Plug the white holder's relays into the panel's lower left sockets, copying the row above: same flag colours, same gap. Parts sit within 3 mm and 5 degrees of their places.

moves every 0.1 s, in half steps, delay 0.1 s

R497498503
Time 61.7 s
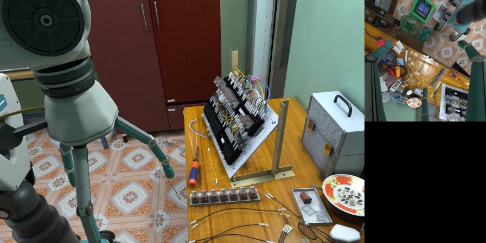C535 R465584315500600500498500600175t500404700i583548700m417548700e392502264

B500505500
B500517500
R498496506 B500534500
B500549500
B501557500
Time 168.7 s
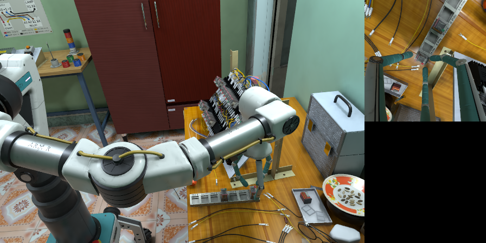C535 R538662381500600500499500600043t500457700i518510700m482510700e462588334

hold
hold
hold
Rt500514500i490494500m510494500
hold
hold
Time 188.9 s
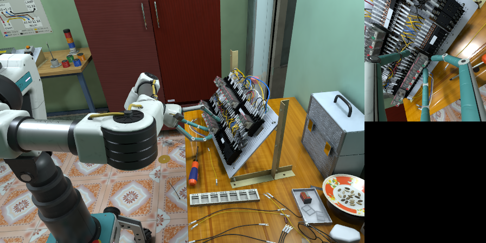C535 R511649441580558513443581491050t500452700i520512699m480513698e466578347

Rt500504500m502498501
Ri499499500
Ri500499500
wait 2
R485488499497500501500
R472480496499500504500
R455484495499500504500
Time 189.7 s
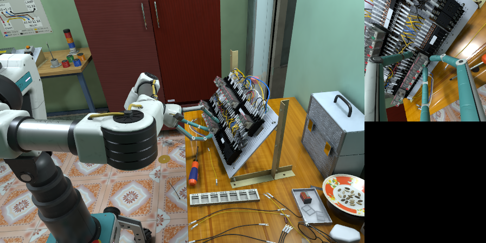C535 R511649440580558513443581491042t500458700i517510699m483510700e466578347

R448500492499500504500
R459522496
R479534499e499516504
R499532502
R511524504
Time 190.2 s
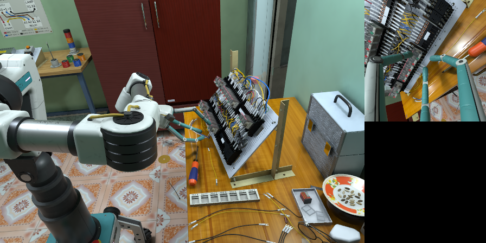C535 R503650439579560513441580490042t500458700i517510699m483510700e466579347

R516520503
R521522505t500502500
R522520504t500503500
Rt500506501
Rt500507502
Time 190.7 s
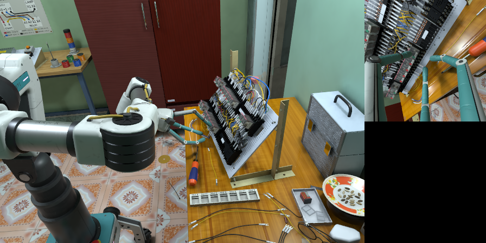C535 R504652439581558513443582491043t500456698i517510699m483510700e466580348

Rt500507504
R516518503t500507505
hold
R509516503t500506499i514508500m486508500
R497504501t500501497i519511500m481511500
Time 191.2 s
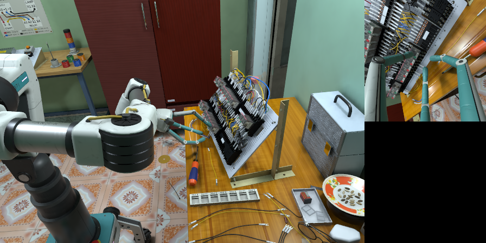C535 R504651439582556514445583491041t500459702i517510699m483510700e466581348

R475484493t500496497i521512500m479512500
R447452483498500512500t500496499
R439420464501506509500t500495500e498450463
R451402440505512510500
R485402423507518511500
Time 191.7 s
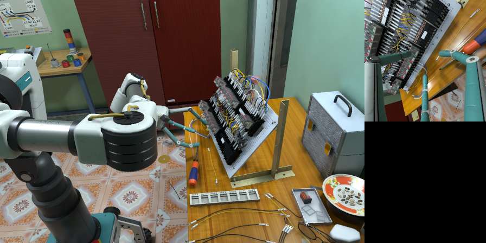C535 R498647437579560513441580491080t500454699i540523700m460523700e466577346

R511408415507520511500
R523424421507520511500
R524442438506516508500
R518462460
R509478480501506503500
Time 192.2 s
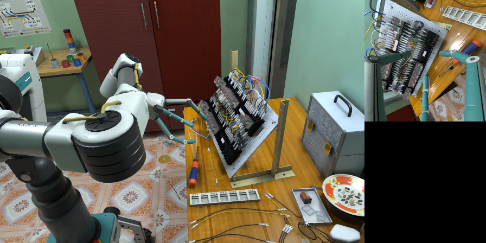C535 R499630421575565506434575503081t500453699i541523700m460523700e462568331

hold
hold
hold
hold
hold
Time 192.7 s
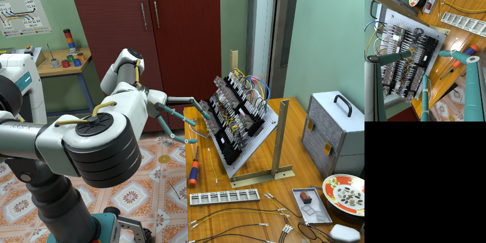C535 R500628418575566505434575505081t500453699i541523700m460523700e461566328

hold
hold
hold
hold
hold
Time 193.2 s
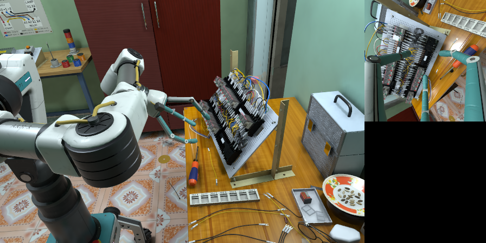C535 R500628418575566505434575505081t500453699i541523700m460523700e461566328

hold
hold
hold
hold
hold
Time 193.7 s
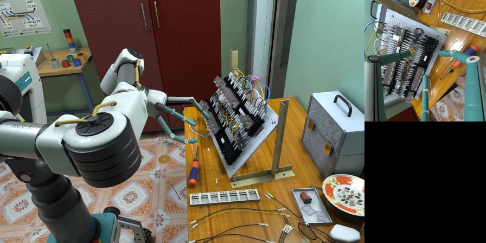C535 R500628418575566505434575505081t500453699i541523700m460523700e461566328

done
